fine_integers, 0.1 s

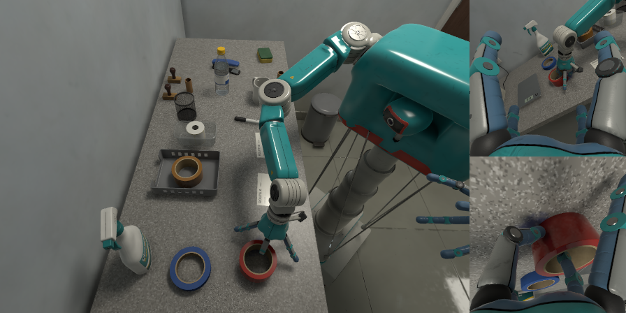R 604 -77 30, 33 10 -94, 88 33 35, 16, tips 0 -14 123, 92 0 112, 0 16 123, -93 0 112. L 403 150 320, 60 -78 -18, -74 -63 25, 126, tips 0 73 123, 73 0 123, 0 -73 123, -73 0 123. Camera 834 18 768, -42 -42 -80, -73 69 2
60418,-7716,3037,16572,23721,4142,1577,0,-1365,12305,9215,0,11209,0,1551,12341,-9276,0,11158,40291,14987,32047,18844,-6388,13748,12610,0,7274,12311,7282,0,12307,0,-7282,12307,-7282,0,12307

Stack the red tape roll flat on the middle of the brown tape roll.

60422,-7741,3007,16577,23715,4139,0,0,-865,12305,9596,0,10827,0,951,12341,-9606,0,10843,40287,14989,32040,18839,-6390,13758,12610,0,7274,12311,7282,0,12307,0,-7282,12307,-7282,0,12307
